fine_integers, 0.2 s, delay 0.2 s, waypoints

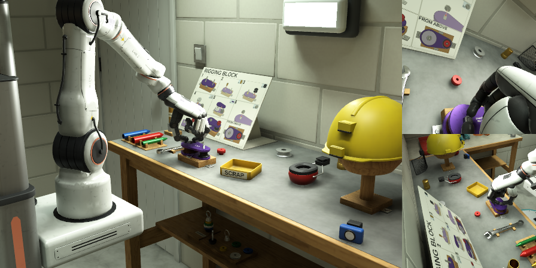R 536 102 59, -2 -1 -100, 77 -64 -1, 3, tips 24 49 154, 26 82 156, 9 65 89, -15 61 80, -31 60 72. Base. Camera -511 -1127 533, 64 72 -26, 74 -67 -1
53630,10158,5949,28455,13284,-283,254,2422,4937,15387,2560,8189,15647,927,6452,8888,-1459,6067,7973,-3145,5990,7245,0,0,0

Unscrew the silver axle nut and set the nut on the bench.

53580,10146,5901,23855,20469,-185,33,2521,5644,15076,2757,7386,15248,930,6454,8878,-1473,6026,8026,-3087,5984,7229,45,51,3
